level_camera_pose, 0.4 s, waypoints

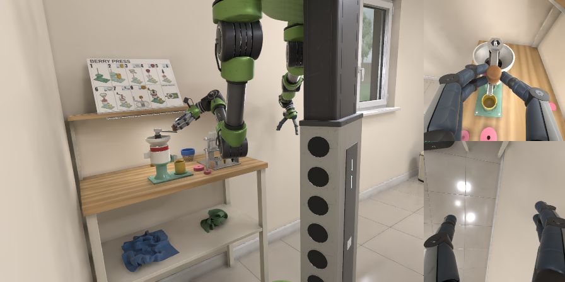R 521 280 1716, -21 98 1, -67 -15 73, 126, tips 0 -75 146, 12 74 147, -12 74 147. L -183 129 1163, -74 49 -46, -52 1 85, 16, tips 0 16 144, 12 -17 146, -12 -17 146. Base. Camera 1255, -1 18 98, 100 7 0
R630570679479598501433485573126t500500500i500500500m500500500 L454532541426549454448501585016t500500500i500500500m500500500 B500500500

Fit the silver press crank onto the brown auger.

L453530540431559457448501585002t500482492i500517493m500516494
